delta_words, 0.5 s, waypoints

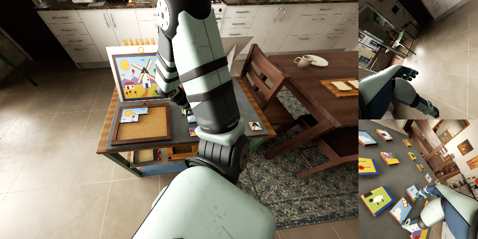R 77 507 389, -1 100 0, 98 0 20, 62, tips 13 2 104, 20 77 105, 5 76 105, -8 34 55. L -547 315 -136, 0 100 0, 88 0 -47, 81, tips 13 10 103, 18 -89 104, 3 -89 105, -11 -90 102. Base. Head -53 55. Camera 576, 0 82 57, 100 0 0

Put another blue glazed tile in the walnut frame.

R left 1 down 32 away 2 tipnear 1 cw 2 tipright 1 close 6t500504500i500496500m500497500r500500500 L right 0 B500500500 E501500
